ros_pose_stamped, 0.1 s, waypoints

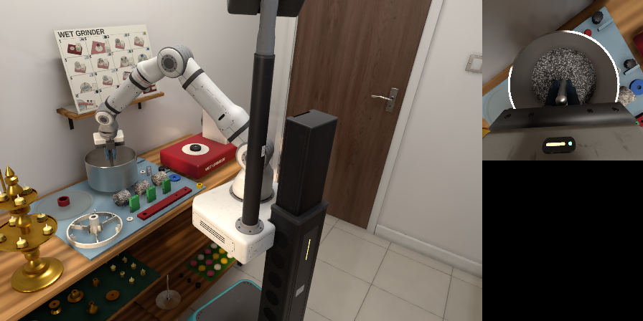R 636 263 923, 29 -10 -95, -32 -95 1, 14. Base. Camera -656 809 1611, 62 -64 -46, -69 -72 6
pose: {position: {x: 0.6359, y: 0.2634, z: 0.9229}, orientation: {x: 0.976, y: -0.158, z: 0.151, w: 0.029}}
gripper: {position: 0.0138}
base: {forward: 0.0000, left: 0.0000, turn_left: 0.000}

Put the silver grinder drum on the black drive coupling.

pose: {position: {x: 0.6354, y: 0.2626, z: 0.9577}, orientation: {x: 0.975, y: -0.158, z: 0.152, w: 0.023}}
gripper: {position: 0.0000}
base: {forward: 0.0004, left: 0.0000, turn_left: 0.000}
